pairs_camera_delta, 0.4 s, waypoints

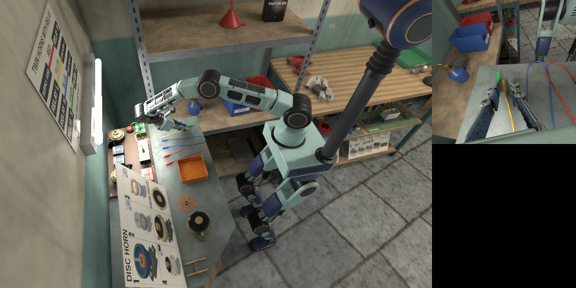R -170 -89 1365, 57 18 80, 54 66 -53, 23. Base. Camera 1017, 4 -65 -76

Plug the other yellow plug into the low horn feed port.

position x=+2 y=+6 z=+0 rotation rx=+0.0 ry=-0.1 rz=+0.1 | base forward=+0 left=+0 turn_left=+0.0
